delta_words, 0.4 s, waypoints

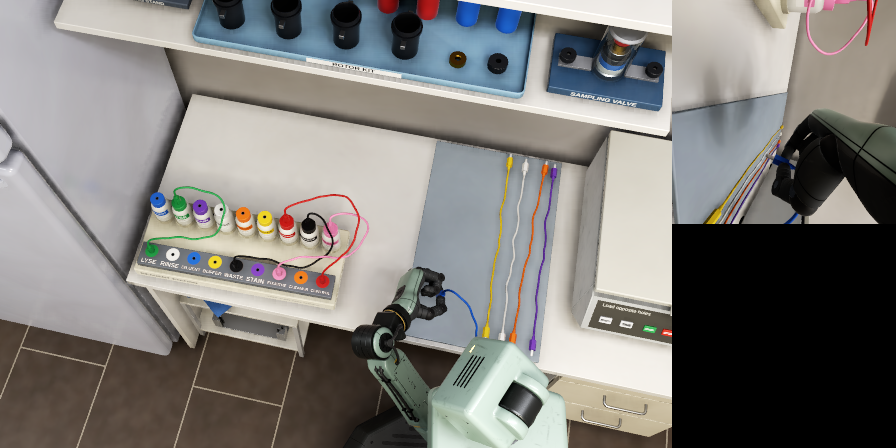R 219 1667 570, 86 50 12, -14 -1 99, 0, tips 23 42 128, 25 68 131, 8 54 76, -13 52 67. Base. Camera 2530, -2 91 41, 100 2 0

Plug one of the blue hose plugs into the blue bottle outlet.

R left 93 down 1 near 49 tipaway 2 ccw 23 tipright 10t504524486i505477483m500500500r500500500 B500500500
